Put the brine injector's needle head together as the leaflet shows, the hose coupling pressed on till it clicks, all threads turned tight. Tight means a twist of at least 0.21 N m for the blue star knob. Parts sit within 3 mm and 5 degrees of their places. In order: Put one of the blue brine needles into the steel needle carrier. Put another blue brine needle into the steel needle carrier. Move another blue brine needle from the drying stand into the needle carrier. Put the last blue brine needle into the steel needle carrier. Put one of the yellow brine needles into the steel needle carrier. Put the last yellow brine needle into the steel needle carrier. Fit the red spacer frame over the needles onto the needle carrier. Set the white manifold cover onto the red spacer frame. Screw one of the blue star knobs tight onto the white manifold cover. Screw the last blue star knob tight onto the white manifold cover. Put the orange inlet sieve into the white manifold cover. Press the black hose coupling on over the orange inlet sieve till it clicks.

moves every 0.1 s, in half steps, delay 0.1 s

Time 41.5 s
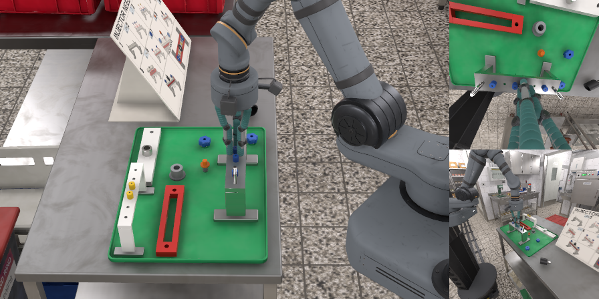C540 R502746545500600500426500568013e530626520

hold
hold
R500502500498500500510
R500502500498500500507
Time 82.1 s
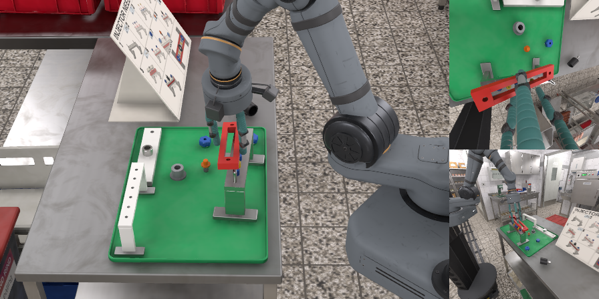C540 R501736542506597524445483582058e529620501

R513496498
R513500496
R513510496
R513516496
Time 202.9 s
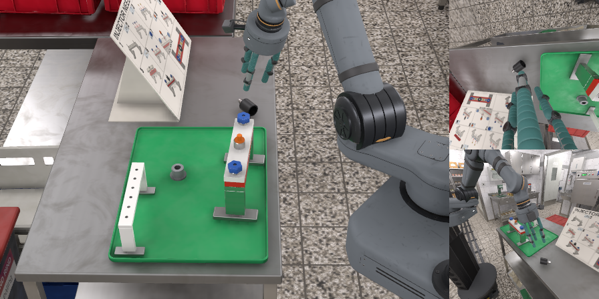C540 R513741611486596524555528421051e543641550

R512554551478500486500e503596588
R508550538483500491500e507590568
R506550525e505564539
R498536512
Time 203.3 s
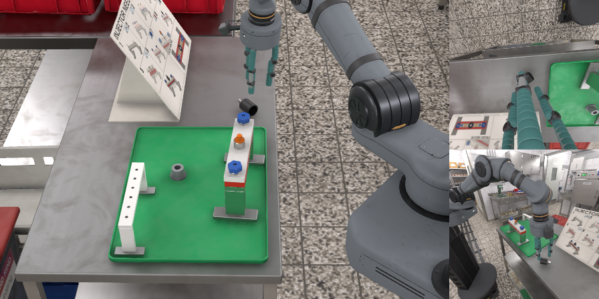C540 R516753621496600509557510418051e543660564

R495514503
hold
hold
hold
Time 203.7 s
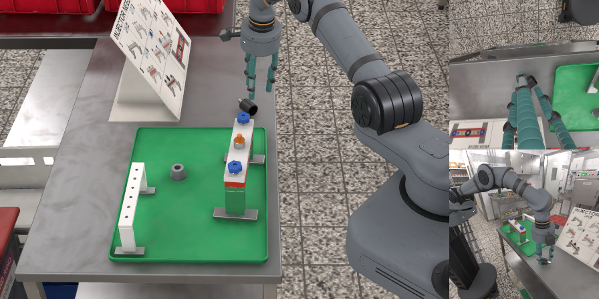C540 R516756621495599509557511418051e543661565

hold
hold
hold
R498500502
hold
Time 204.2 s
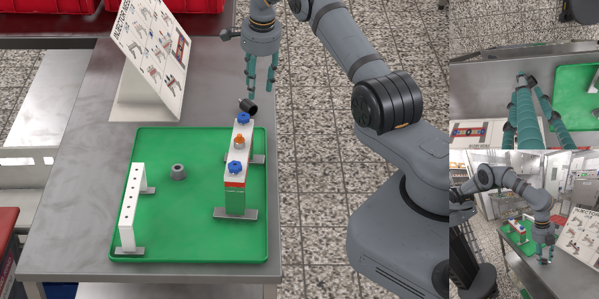C540 R516756622495599510557511418051e543661565

R500500500
hold
R500494500498500500497
R494472497
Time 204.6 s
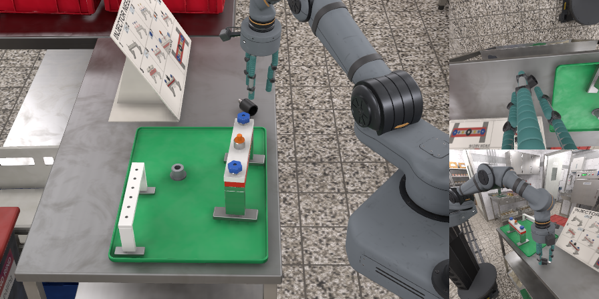C540 R516756622495599509557511418051e543662565

R491452494498500498500
R484462489496500497500
R480492484494502497500
R478516486494502497500
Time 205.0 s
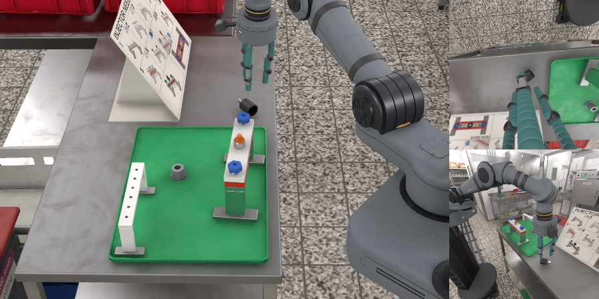C540 R513749620496600507556508418048e542661564

R479526490494500497500
R487518494
hold
hold
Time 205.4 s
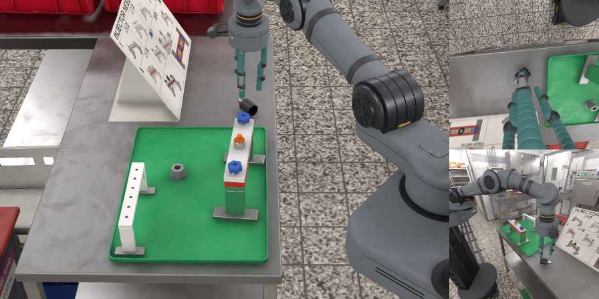C540 R510753618498600504557505418048e539666564

hold
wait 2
R502500500
hold
hold
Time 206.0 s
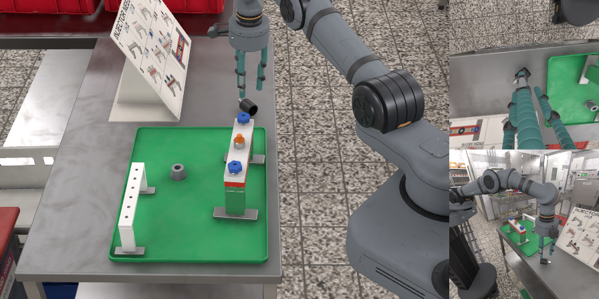C540 R510752618498600505557505418048e539665564

hold
R504478503502500500503
R507460505
R511472508504500503500
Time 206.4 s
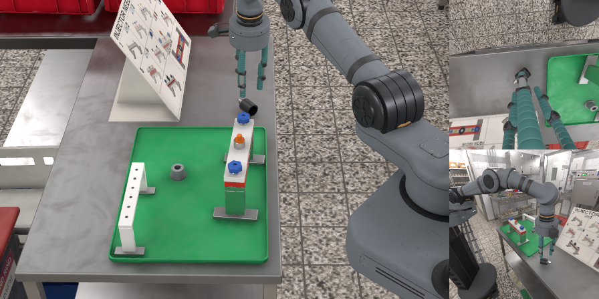C540 R510749619497600506557506418051e540662564

R512502510506498503500
R514526515506498503500
R512536514506498503500
R510538510504500503500
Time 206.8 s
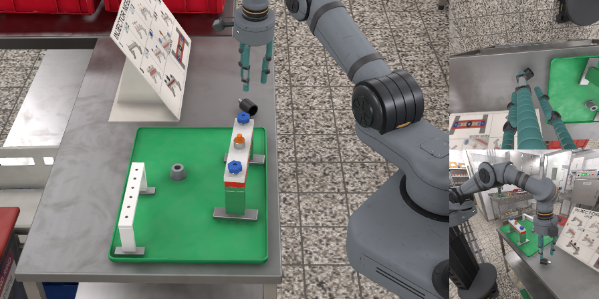C540 R513751621495599509557510419051e542661564

R506532503
R502518500502500500500
hold
hold
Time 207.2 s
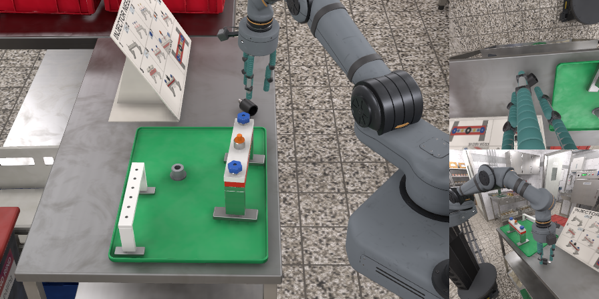C540 R514756622494599511557512419051e542662564

R500500500
R498502502
R486510502500502500500
R475520504500504502500
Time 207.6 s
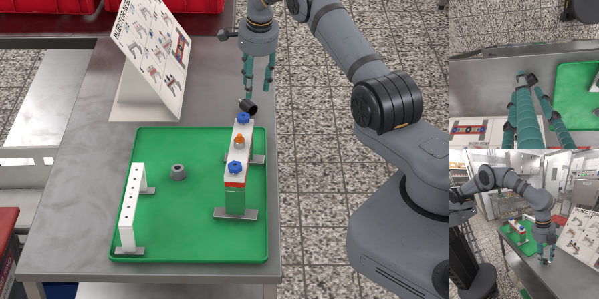C540 R514756622494599511557512419051e542663565

R469532505500504502500
R475540506500504500500
R485542504
R496542501500502500500
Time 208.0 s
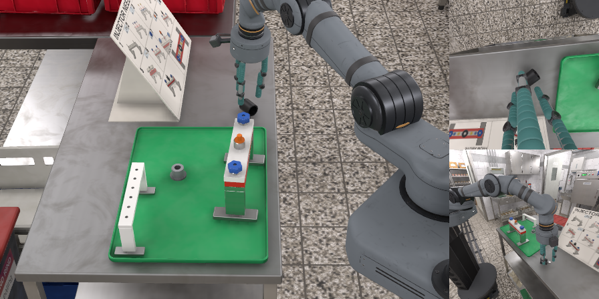C540 R508764623494599510555512417051e539673566

R500532502
R500524500
hold
R500504500
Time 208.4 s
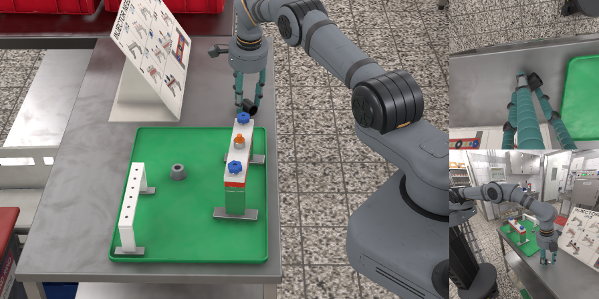C540 R508770623494599510554512417051e539677566

hold
R500500500500500500479
hold
hold
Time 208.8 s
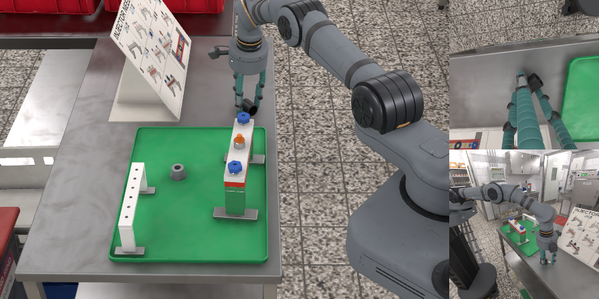C540 R508770623494599510554512417046e539677566

hold
hold
hold
hold
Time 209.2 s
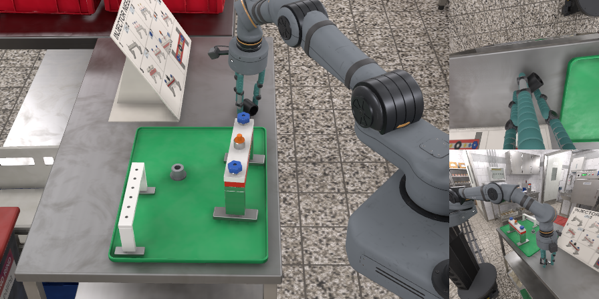C540 R508770623494599510554512417041e539677566

hold
hold
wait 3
R500464500
R499426496500498502500
